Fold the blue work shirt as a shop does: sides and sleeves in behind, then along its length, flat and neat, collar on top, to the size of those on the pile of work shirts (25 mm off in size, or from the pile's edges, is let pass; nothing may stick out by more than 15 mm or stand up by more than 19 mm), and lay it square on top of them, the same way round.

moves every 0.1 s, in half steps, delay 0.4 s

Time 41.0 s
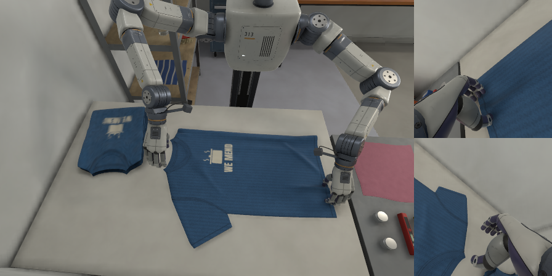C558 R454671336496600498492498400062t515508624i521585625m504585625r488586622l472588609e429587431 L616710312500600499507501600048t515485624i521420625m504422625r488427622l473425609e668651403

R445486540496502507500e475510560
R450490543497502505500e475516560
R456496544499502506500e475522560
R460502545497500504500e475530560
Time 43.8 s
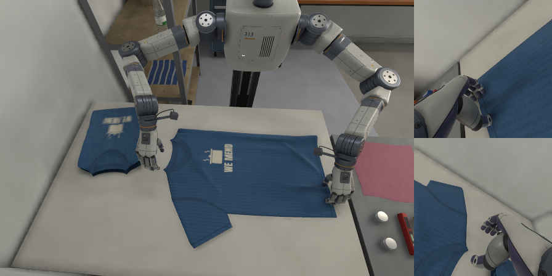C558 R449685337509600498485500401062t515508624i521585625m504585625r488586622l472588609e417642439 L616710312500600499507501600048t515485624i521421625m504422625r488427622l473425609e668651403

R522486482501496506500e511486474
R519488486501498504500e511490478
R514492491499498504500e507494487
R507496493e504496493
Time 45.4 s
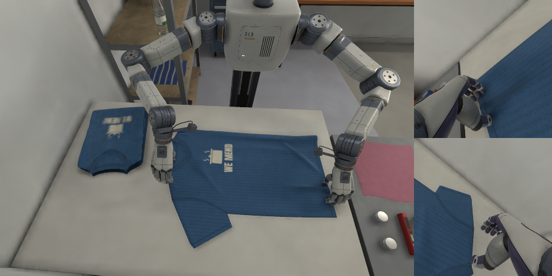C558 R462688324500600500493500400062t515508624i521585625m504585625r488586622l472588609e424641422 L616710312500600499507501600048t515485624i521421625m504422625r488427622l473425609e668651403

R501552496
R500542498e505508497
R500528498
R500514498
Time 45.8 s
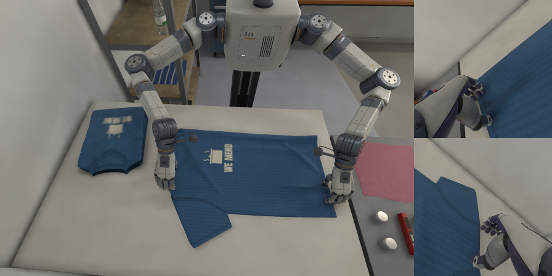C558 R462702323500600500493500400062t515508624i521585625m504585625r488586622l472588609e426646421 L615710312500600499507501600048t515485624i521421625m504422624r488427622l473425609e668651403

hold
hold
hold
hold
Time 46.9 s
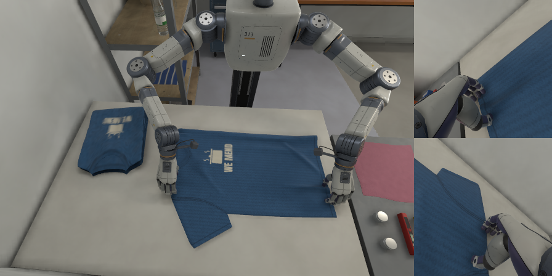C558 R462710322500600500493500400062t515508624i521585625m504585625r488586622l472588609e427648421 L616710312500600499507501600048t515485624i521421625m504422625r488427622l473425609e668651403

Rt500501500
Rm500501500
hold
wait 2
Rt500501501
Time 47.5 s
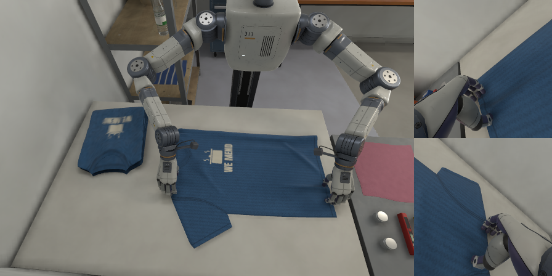C558 R462710322500600500493500400062t515508625i521585625m504586625r488586622l472588609e427649421 L616710312500600499507501600048t515484624i521421625m504422625r488427622l473425609e668651403

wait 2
Ri499501500
Rt500503499i500495500m500495500r500495500l500496500 L502506502t501491499i500505500m500503500
R501510504 L501508504t502477496i500512499m500507500
R501510506t500504500i500495500m500495500r500495500l500496500 L501508506t503464489i499520496m500511498r500501500l500501500
R499510506t500505500i500495500m500495500r500495500l500496500 L500508508t503466487i499521495m500512497r500504500l500504500
R500510508t500505500i500495500m500495500r500495500 L502508509t502477490i500517495m500512497r500508500l500507500
R500510508t500505500i500495500m500495500r500495500l500497500 L501506506t501488495i500513496m500509499r500509500l500508500
R500510508t500505500i500495500m500495500r500495500l500497500 L500506508t501488495i500515496m500508499r500507500l500507500
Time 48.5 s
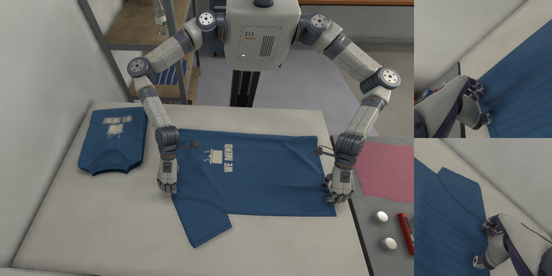C558 R462710323500600500493500400057t514509624i521582625m504582625r488581622l473584610e427648421 L616710313500600499507501600026t516469622i521428625m504427624r488427622l473425609e668651403

R499510506t501505500i500495500m500495500r500495500l500497500 L500508508t501487494i499516495m500508499r500505500l500506500
R499510506t501504500i500495500m500495500r500495500l500496500 L500508508t501485493i499517494m501509498r500504500l500505500
R498512508t501504500i500495500m500495500r500495500 L500510508i499518494r500504500l500504500
R500510508t500504500i500495500m500495500r500495500l500496500 L502510509t502484491i500519493m501509497r500504500l500503500
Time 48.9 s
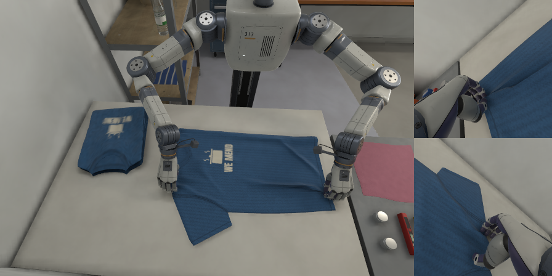C558 R462710324500600500493500400048t514514624i521578625m504576625r488576622l472580610e427648422 L616711314500600499507501600000t518450616i521438623m504438622r488434622l472432609e669651404

R500510508t500504500i500495500m500495500r500495500l500496500 L502510509t502483491i500520493m500510497r500503500l500503500
R501512506t500504500i500495500m500495500r500495500l500496500 L502510509i500521493r500502500
R501510506t501503501i500495500m500495500r500495500l500496500 L500510508t502482490i500521492r500502500
R500510508t501503501i500495500m500495500r500495500l500495500 L500512508t502481489i500522491m501510496r500502500l500502500
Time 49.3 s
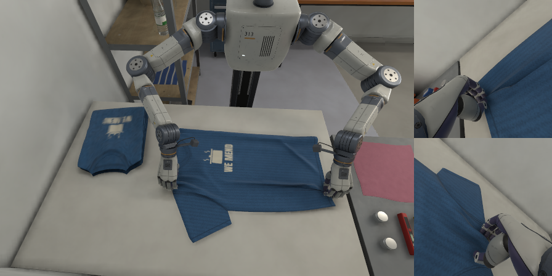C558 R462710325500600499493499400038t515518624i521573625m504570625r488569622l472575610e426648423 L616711316499600499507501600000t517450617i520437624m504440624r488440622l472439609e670651405

R498512508t501504500i500495500m500495500r500495500l500495500 L500512508t502480489i499522491m501510496r500502500l500502500
R500512508t500505500i500495500m500495500r500495500l500494500 L500510508r500502500
R500510508t500504500i500494500m500495500r500495500l500494500 Lm500511495l500501500
R500510508t500504500i500494500m500495500r500494500l500494500 Lt501479488i497523491l500501500
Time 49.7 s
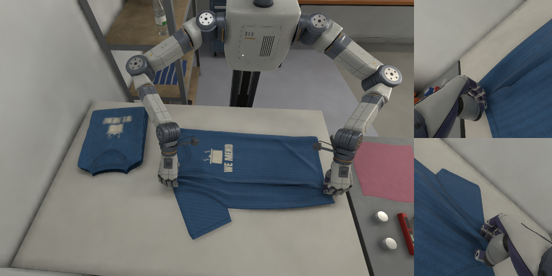C558 R462710327500600499493499400026t514524624i521567625m504563625r488562622l472570610e425648424 L616710317499600499507501600000t518450618i522438625m504442624r488444622l472442609e671651406

R499512506t501504501i500494500m500495500r500494500l500494500 Lr500501500
R499510506t501504501i500494500m500495500r500494500l501494500 Ll501501500
Rt501505500i500493500m500495500r500494500l501494500 Lm500511496r500501500l501501500
R500512502t500507499i500493499m500494499l500494500 Lt501478487i494522491r500501500l500501500
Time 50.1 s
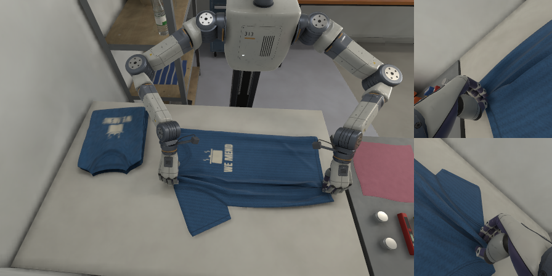C558 R462710328500600499494499400015t514529624i521561626m504558625r488557622l472563610e425648425 L616710319499600499507501600000t519450618i523438625m505442625r488446622l472444609e671651407

Rt500507499i500491498m500494499l500494499 Lr500501500l500501500
Rt500504499i499495499m500498499 Lt501477487i495523490m501510495r500501500l500502500
Rt502519494i498488496m500494497 L502510500i498524490m501510495r500501500
R500510502t504534485i497480491m501489494l500499500 Lr500501500
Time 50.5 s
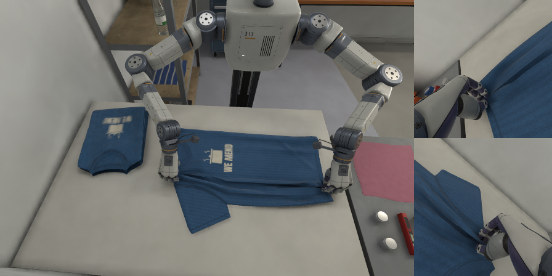C558 R462710329500600499493499400005t515533625i522555627m504552626r487548622l473554610e424648425 L616710319499600499507501600000t519450619i525440625m504445625r488447622l473445609e671651407

R498510502t506543477i497475487m501486492 Lt502477486i491519491m501511495r500502500l500501500
Ri497476488
Rm500486492 Li493520491
Rt506542478
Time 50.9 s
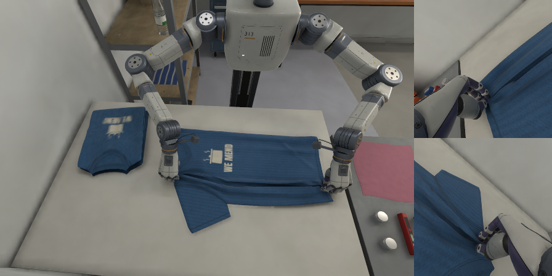C558 R462710329500600499493499400003t514533625i521552626m504551626r488547622l472550609e424648425 L616710319499600499507501600000t518449619i529444625m504445625r488448622l472447609e671651407

Li495522490
hold
Rm499485492
R500510500 L500508500
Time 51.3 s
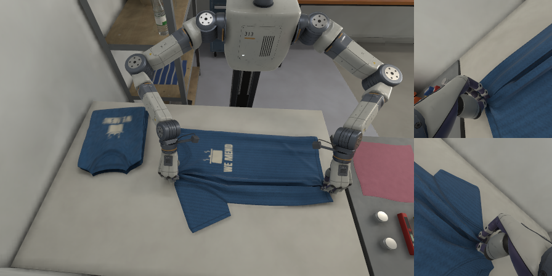C558 R462710329500600499493499400002t515535625i522551626m507552627r487547622l472549609e424648425 L616710319499600499507501600000t516449619i525442625m504445625r488450622l472448609e671651407

R500502502 L500502500
R499492506502500500500i497475487 L502492502
R498482508m503485492 L501480506502500498500t505477486
R500472512t507542478 L502470509m501512494
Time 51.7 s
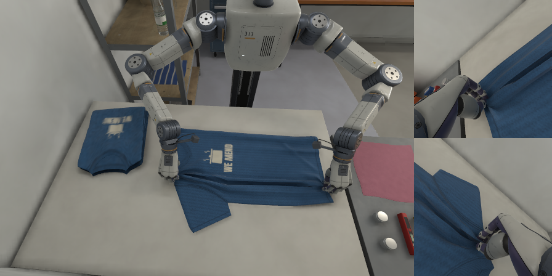C558 R462710329500600499493499400001t514535625i522552626m503552627r487547622l472549609e424648425 L616710319500600499507501600000t515449619i522442626m504445625r488450622l472448609e671651407

R499468516m503484492 L502468511l500501500
R500468518 L501468515502500500500i498523489
R502470521i497475487 L501470516
R502470523502500500500 L502470519i498524489
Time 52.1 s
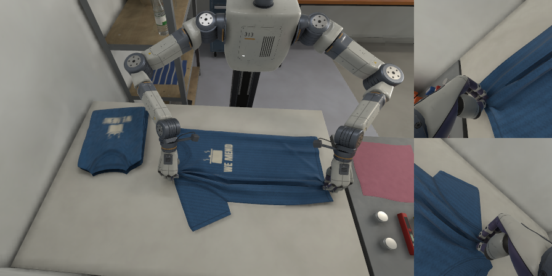C558 R462707330500600500493500400001t514535624i521551626m503552627r487547622l472549609e423647426 L616707320500600500507500600000t515449619i522442626m504445625r488450622l472448609e672650407

R501472525 L502470523
R501476525 L502474523
R502480523 L502480521m502513494r500501500
R502484521 L500486518
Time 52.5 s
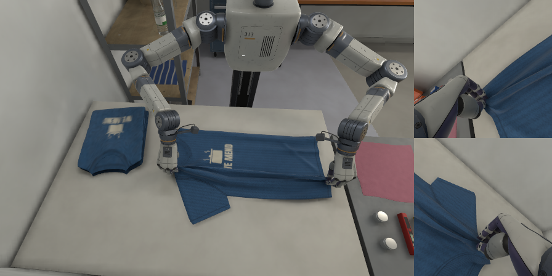C558 R462701334500600500493500400001t514535625i521551626m502552627r487547622l472549609e421644430 L617701323500600501507499600000t514448619i520441626m503445625r488450622l472449609e674647409

R502492513 L502492513
hold
L500500500
hold
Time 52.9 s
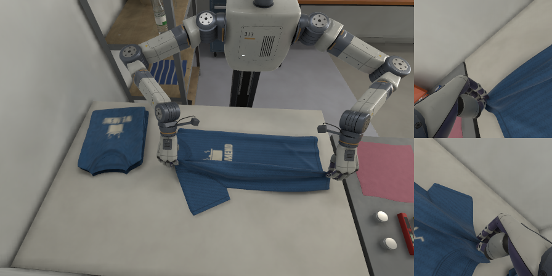C558 R462695340500600501493501400001t514535625i522551626m502552627r487547622l472549609e419642433 L617695328500600501507499600000t515449619i524442626m504444626r488451622l472449609e677645411

hold
hold
R499496506 L501496504
R498490510 L500490508
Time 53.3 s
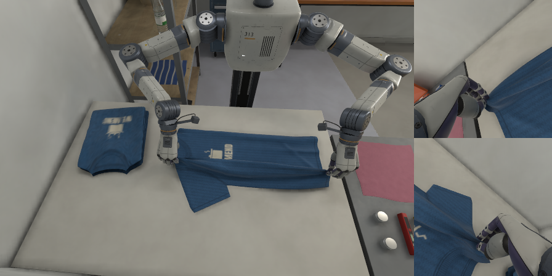C558 R463695341500600501493501400001t514535625i522551626m502552627r487547622l472549609e418641434 L617695329500600501507499600000t516449619i524442626m504445626r488451622l472449609e678644412

R499484514502500500500 L501484515
R501480516 L502480519502500498500
R500476518502500498500 L504478521504500499500
R500472522504500499500 L503474523504500501500
R499468526504500499500 L503470527504500501500
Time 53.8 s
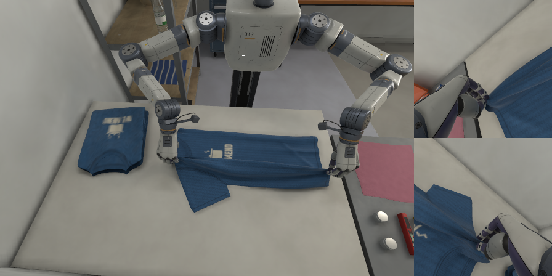C558 R462694342500600501493501400001t514535625i522551626m502552627r487547622l472549609e418641435 L617694330500600501507499600000t516449619i524442626m504445626r488451622l472449609e678644413

R502466531504500499500 L504468531504500499500
R501466533504500499500 L503466533504500499500
R500464533506500499500 L503464535504500501500
R501462535 L505462538506500499500
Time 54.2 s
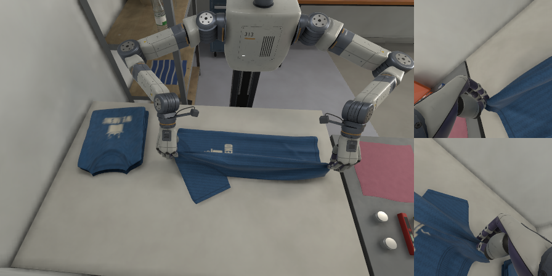C558 R462689346500600503493503400001t514535625i522551626m502552627r487547622l472549609e417639438 L618689334500600503507497600000t516449619i524442626m504445626r488451622l472449609e680642415

R502462539506500499500 L504462540506500499500
R500460539506500499500 L502460539506500499500
R500460539506500499500 L504460540
R502460541506500499500 L504460540506500499500
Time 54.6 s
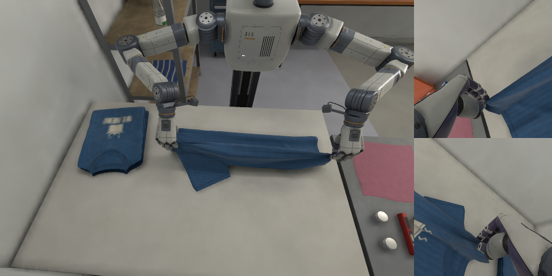C558 R463681353501600506493506400001t514535625i522551626m502552627r487547622l472549609e415636442 L618682341501600506507494600000t516449619i524442626m504445626r488451622l472449609e682638418

R502460539506500501500 L504460542506500499500
R500462539506500501500 L504462542506500499500
R502462539506500499500 L504462540506500499500
R502464539506500499500 L505464538506500499500
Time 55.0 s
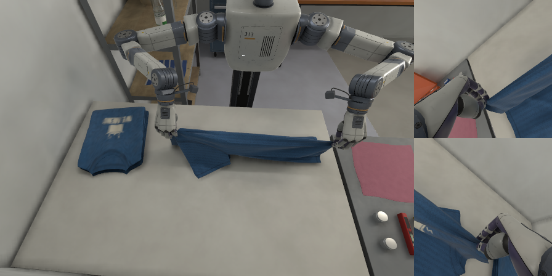C558 R463673362501599510493510401001t514535625i522551626m502552627r487547622l472549609e413632447 L619673350501600509507491599000t516449619i524442626m504444626r488451622l472449609e685635422

R503464537506500499500 L503464537506500501500
R501468535506500499500 L503468535506500501500
R501470533 L503470533506500499500
R502472531504500499500 L502472531
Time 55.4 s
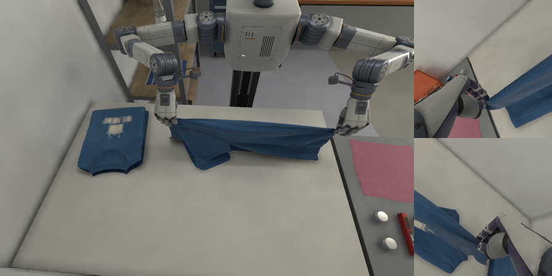C558 R464664370501599514493514401001t514535625i522551626m502552627r487547622l472549609e412630451 L620665359502599514506486599000t516449619i524442626m504444626r488451622l472449609e687632426

R502476529504500499500 L502474529504500499500
R501478525504500499500 L501478525
R500482520 L502482521504500501500
R501486515504500501500 L501486515
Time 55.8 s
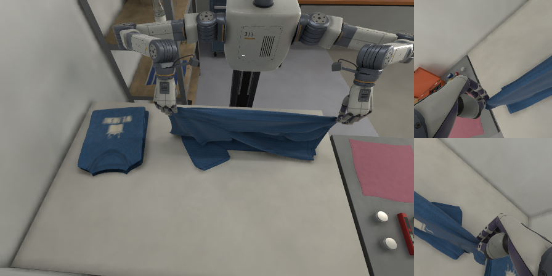C558 R464657379501598517493517402001t514535625i522551626m502552627r487547622l472549609e411627455 L621657368501598518506482598000t516449619i524442626m504444626r488451622l472449609e688629429

R500490510 L502490511
R501494506 L501494506
Le500492500
hold
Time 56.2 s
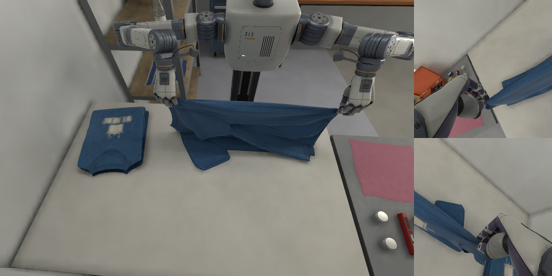C558 R464653384502598520493520402001t514535625i522551626m502552627r487547622l472549609e411626457 L621652373501598520506480598000t516449619i524442626m504444626r488451622l472449609e688628430

hold
hold
hold
hold
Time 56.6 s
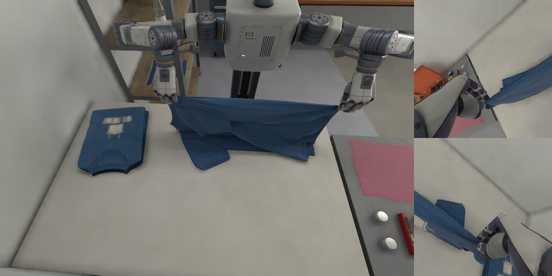C558 R464651386501598521493521402001t514535625i522551626m502552627r487547622l472549609e411626457 L621651375501598520506480598000t516449619i524442626m504444626r488451622l472449609e689627431

hold
hold
R499504494 L499502494
R499506485 L498506487
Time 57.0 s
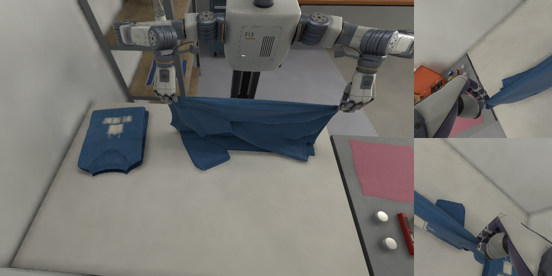C558 R464651386501598521493521402001t514535625i522551626m502552627r487547622l472549609e411626457 L621651375501598520506480598000t516449619i524442626m504444626r488451622l472449609e689627431

R498510477 L500510482
R499514473 L501512476
R498516471 L500514471498500500500
R498518469 L498516471
R497520465 L497518467498500500500
R497522463500498500500e502500478 L497520465496500499500
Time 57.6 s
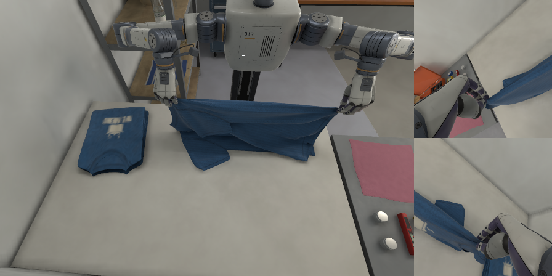C558 R464653382501598521493521403001t514535625i522551626m502552627r487547622l472549609e412627454 L621652371501598520507480598000t516449619i524442626m504444626r488451622l472449609e688628429

R496524460 L499522463
R498526461 L499524463496500501500
R498530461 L498524461e495502487
R498530461 L496524460496500499500e491504482
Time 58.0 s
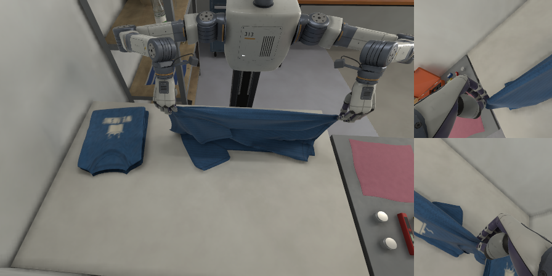C558 R464656376501598521493521403001t514535625i522551626m502552627r487547622l472549609e412628450 L620655366501598519507481598000t516449619i524442626m504444626r488451622l472449609e687629426

R496530460 L498526461496500499500
R498532461 L497528463496500501500
R497532463 L497526463494500501500
R499534465 L497528465494500501500
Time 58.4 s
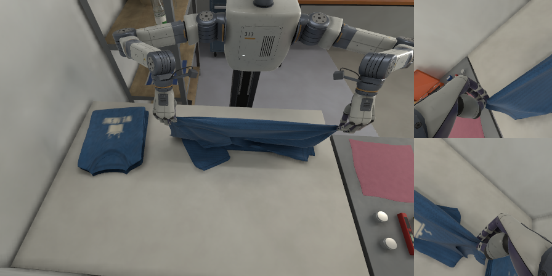C558 R463663366501598521494521403001t514535625i522551626m502552627r487547622l472549609e414630443 L620661356501599517507483598000t516449619i524442626m504444626r488451622l472449609e685631421

R499534467 L497528467494500501500
R499532467 L496526469
R498530469 L498524471494500499500
R497528475 L497524473
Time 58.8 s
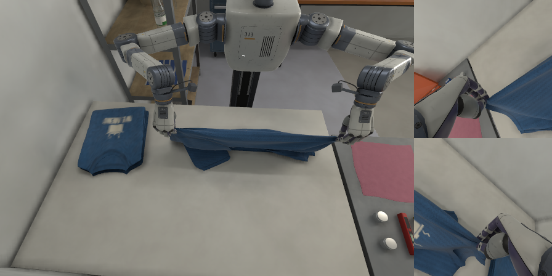C558 R463670358501598521494521403001t514535625i522551626m502552627r487547622l472549609e416633438 L619667348501599513507487599000t516449619i524442626m504444626r488451622l472449609e683634418

R498526479e504504491 L498522477496500501500
R500524482e504502491 L498518481
R499518484 L499514484
R498514487 L498512487498500500500
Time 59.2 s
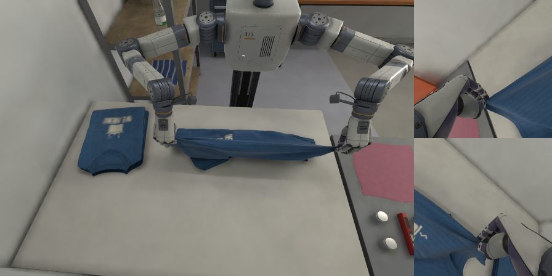C558 R462677351501598521494521403001t514535625i522551626m502552627r487547622l472549609e418636433 L619673341501600510507490599000t516449619i524442626m504444626r488451622l472449609e681636415

R499508494
L500502498498500500500
hold
hold
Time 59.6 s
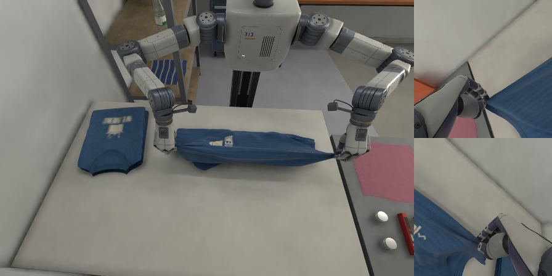C558 R462682347501598521494521402001t514535625i522551626m502552627r487547622l472549609e419636431 L618677337501600508507491599000t516449619i524442626m504444626r488451622l472449609e680638414

hold
hold
hold
hold
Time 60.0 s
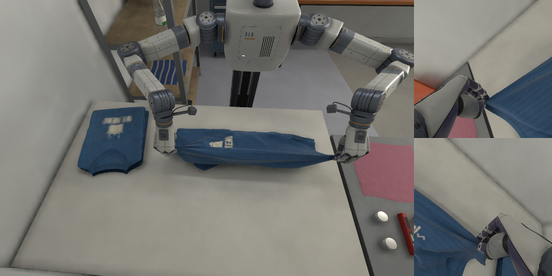C558 R462682347501598521494521402001t514535625i522551626m502552627r487547622l472549609e419637431 L618677336501600507507493599000t516449619i524442626m504444626r488451622l472449609e680638414

R501504496 L501500496
R500508490 L500502492
R499514485 L499504485498500502500
R499518484 L498504481496500501500
R502522480 L498504479
R501526476498500500500 L498506477496500499500
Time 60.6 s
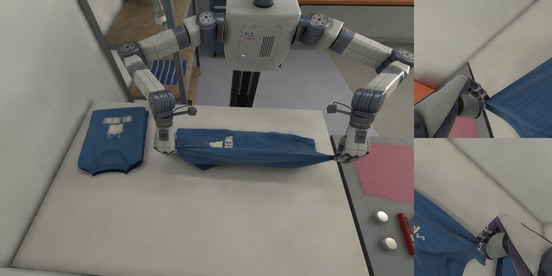C558 R462683346501598521494521402001t514535625i522551626m502552627r487547622l472549609e419637430 L618677335501600507507493599000t516449619i524442626m504444626r488451622l472449609e679638413

R499528473 L497508473496500501500
R499526475 L497506473496500501500
R501526476 L499506475496500501500
R501526476 L499506475496498499500
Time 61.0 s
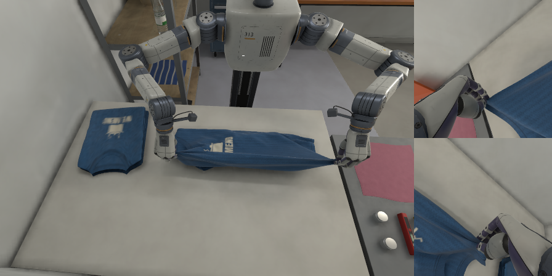C558 R462687342501598521494521402001t514535625i522551626m502552627r487547622l472549609e421638428 L618678332500600505507495600000t516449619i524442626m504444626r488451622l472449609e679639412

R500522478 L498506477496498499500
R500518482 L498504481496500501500
R499514485500502500500 L499504485e497498495
R500510490 L500502490498500500500e497496495
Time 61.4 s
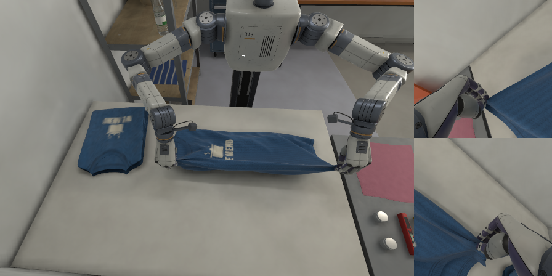C558 R462694336502598521494521402001t514535625i522551626m502552627r487547622l472549609e424642424 L617680325500600502507498600000t516449619i524442626m504445626r488451622l472449609e676641409

R501506494 Le497496495
L500500498
hold
hold
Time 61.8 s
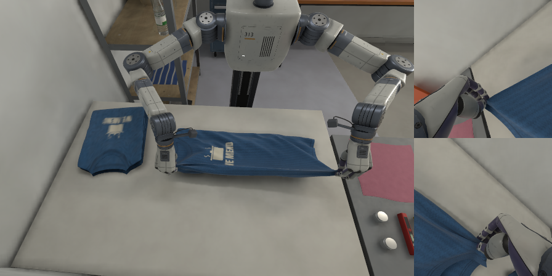C558 R462697333502598521493521402001t514535625i522551626m502552627r487547622l472549609e425643421 L617681322500600500507500600000t516449619i524442626m504445626r488451622l472449609e675641408

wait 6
L500508502
L501516506
L500522510
L502526513
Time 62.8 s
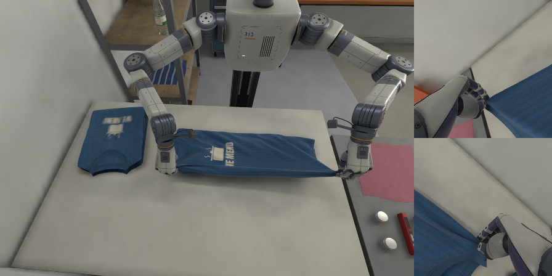C558 R462697332502598520493521402001t514535625i522551626m502552627r487547622l472549609e426643421 L617681321500600500507500600000t516449619i524442626m504445626r488451622l472449609e675640407

L501528516
L500526520
L500524529
L501522537
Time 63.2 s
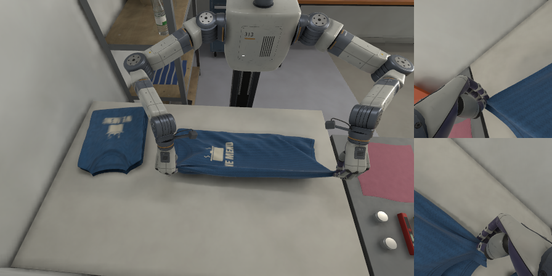C558 R462697332502598520493521402001t514535625i522551626m502552627r487547622l472549609e426643421 L617684323500600500507500600000t516449619i524442626m504445626r488451622l472449609e675641408

L499522543
L499522545
L499522545
L499522543
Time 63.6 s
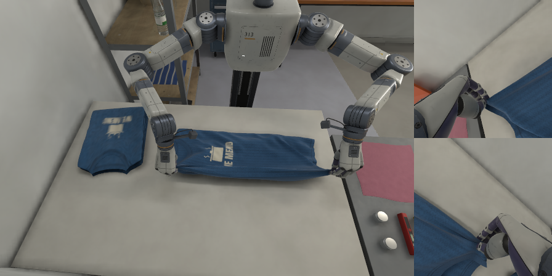C558 R462697332502598520493521402001t514535625i522551626m502552627r487547622l472549609e426643421 L617690328500600500507500600000t516449619i524442626m504445626r488451622l472449609e677643412

L498524540
L498524538
L497524536
L498524532
